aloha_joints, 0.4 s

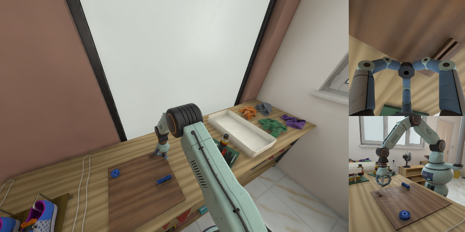R joints -1 51 86 0 39 -2, 562 9 38, -1 0 -100, 100 4 -1, 28, tips 0 -22 132, 19 10 132, -19 11 131. Torso joints 311. Base. Camera 49 172 780, 73 -36 -58, -44 -90 0
[-0.014, 0.888, 1.496, 0.001, 0.676, -0.027, 0.20, 0.000, -0.022, 0.132, 0.019, 0.010, 0.132, -0.019, 0.011, 0.131, 0.311, 0.000, 0.000, 0.000]

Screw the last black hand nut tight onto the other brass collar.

[0.131, 0.727, 1.680, 0.023, 0.654, -0.435, 0.09, 0.000, -0.016, 0.129, 0.009, 0.005, 0.126, -0.009, 0.005, 0.126, 0.311, 0.000, 0.000, 0.000]
